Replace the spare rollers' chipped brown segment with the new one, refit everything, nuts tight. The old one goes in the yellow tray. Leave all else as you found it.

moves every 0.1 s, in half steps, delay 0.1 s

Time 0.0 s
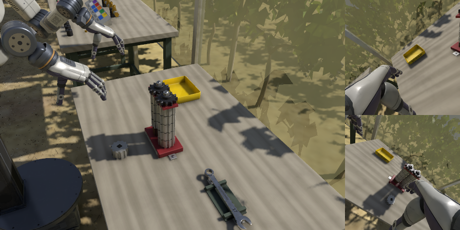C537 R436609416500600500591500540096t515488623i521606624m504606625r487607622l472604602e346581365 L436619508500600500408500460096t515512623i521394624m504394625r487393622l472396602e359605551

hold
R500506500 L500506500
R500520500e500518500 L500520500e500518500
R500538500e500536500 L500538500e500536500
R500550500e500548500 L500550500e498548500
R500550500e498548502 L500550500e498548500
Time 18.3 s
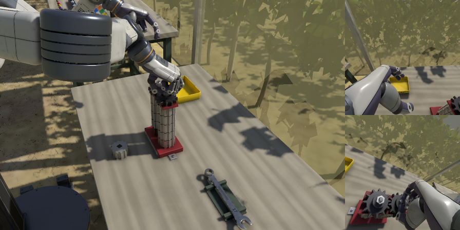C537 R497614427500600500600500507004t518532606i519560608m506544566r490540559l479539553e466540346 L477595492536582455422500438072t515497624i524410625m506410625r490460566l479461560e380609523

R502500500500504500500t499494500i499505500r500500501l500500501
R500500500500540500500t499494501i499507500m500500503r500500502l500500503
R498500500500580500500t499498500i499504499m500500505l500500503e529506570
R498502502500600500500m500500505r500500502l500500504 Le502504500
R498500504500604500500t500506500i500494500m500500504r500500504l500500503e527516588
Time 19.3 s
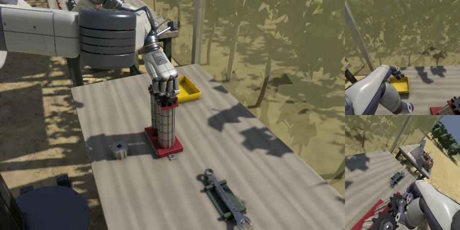C537 R497614427500600500558500418006t517531607i518561608m507543574r490540566l479539559e473546369 L478595493536582455422500438072t515497624i524410625m506410625r490460566l479461560e381609523

R498498500500500500500t501502498i501497498m500500499r500500499l500500499
Rt501506497i501495496m500500497r500500497l500500497
R500500502t501507497i501494496l501500497
R502500502500476500500t500507498i501492496m500500497r500500497
R502500500500432500500m500500497r500500497l501501498
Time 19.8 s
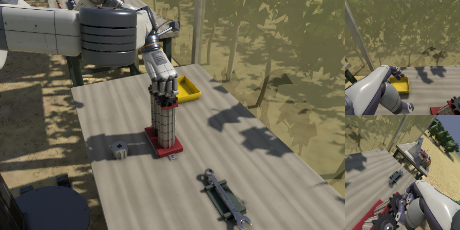C537 R497614427500600500557500418005t518532605i518560607m507543571r490540563l479539557e473545369 L478595493536582455422500438072t515497624i524410625m506410625r490460566l479461560e381609523

R504500498500394500500i502491496m500500497l500500498e484478424
R504500498500380500500m500500497r500500497l500500498
R504500498500376500500t501506497m500500497r500500497l500500498e466476399
R504502500500378500500
R504502500500380500500m500500497r500501498l500501498
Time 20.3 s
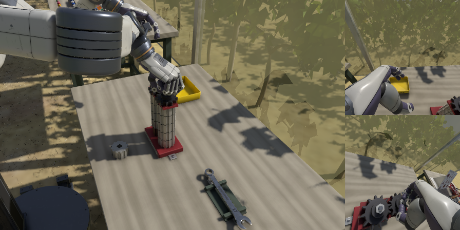C537 R497614427500600499600500494004t518532606i519560608m507544567r491540559l479540554e467540347 L477595492536582455422500438072t515497624i524410625m506410625r490460566l479461560e380608523

R504502500502384500500
R502502502502394500500e466476445
R502502502502412500500m500501498r499501499l500501499
R502502502500430500500
R502502502500438500500
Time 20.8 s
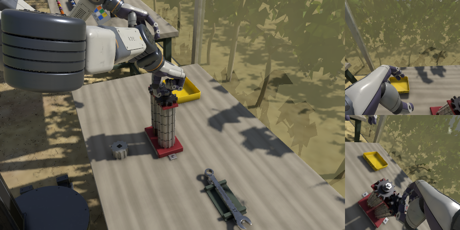C537 R498614427500600499572501570004t518532606i519560608m507544564r490541557l479541552e460536335 L478595492536582455422500438072t515497624i524410625m506410625r490460566l479461560e381609523

R502502500500440500500r500501499
R502502502500438500500
R502502502500438500500e506528504
R502502502502438500500
R502502500500432500500
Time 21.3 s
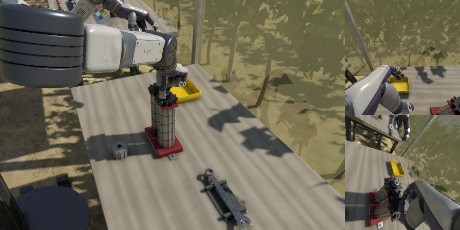C537 R498614428500600499522501598005t518532606i519560608m507545563r490542556l478542551e461539335 L477595492536582455422500438072t515497624i524410625m506410625r490460566l479461560e381609523

R502502502500418500500
R500502502500406500500
R500502502502394500500e537524569
R500502502500384500500
R500502502500378500500
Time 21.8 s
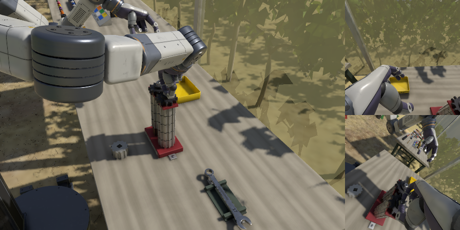C537 R498614428501600500457500590005t519532606i519560608m507545563r490542556l478542551e466545344 L477595492536582455422500438072t515497624i524410625m506410625r490460566l479461560e381609523

R498502502498378502500e537510615
R498502500498376502500
R498502500498380500500t499504498i500493497r500501500e522498606
R498502500498418500500t500502499i500497499
R500502500498460500500t500499500i500501500r500499500
